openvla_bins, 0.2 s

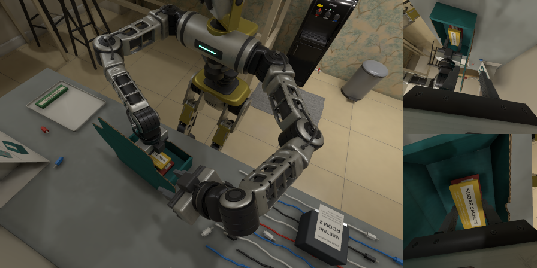R -169 77 749, -8 55 83, 59 -64 49, 53. L -74 119 503, -66 -6 75, -60 65 -48, 46. Base. Camera 1579, 8 -55 -83

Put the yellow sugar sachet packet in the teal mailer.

127 133 137 128 128 128 108 128 128 128 128 128 128 106 128 128 128
